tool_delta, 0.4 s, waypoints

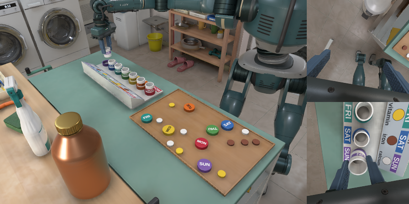R -251 497 1059, 1 100 0, -53 1 -85, 34. L 516 361 411, 0 100 0, -89 0 45, 110. Base. Camera 596, -3 62 79, 100 5 0

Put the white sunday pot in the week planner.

R483500510500498502499 L500500500 B500500500
